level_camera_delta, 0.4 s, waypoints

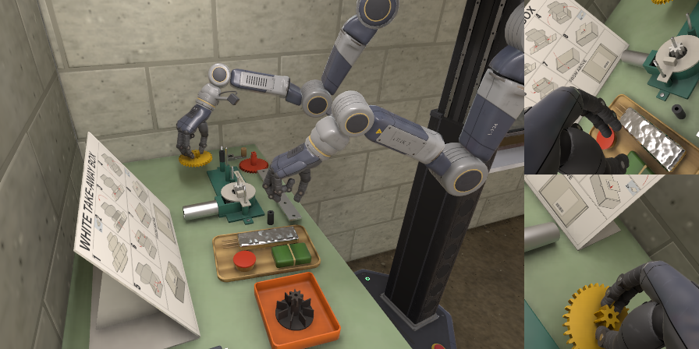R -198 493 965, 0 100 0, -74 0 -67, 20, tips 15 29 124, 24 64 125, 6 64 125, -10 42 56, -22 42 51. L 61 448 666, 0 100 0, 99 0 -15, 28, tips 15 -26 125, 24 -69 126, 6 -69 125, -10 -40 66, -21 -39 60. Base. Camera 601, 0 51 86, 100 -1 0

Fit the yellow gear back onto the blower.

R559447468500500499485t501513496i499494498m500494497r500499501l501499501 L500500500500501500501t500500500i500500500m500500500r500500501l501500499 B500500500
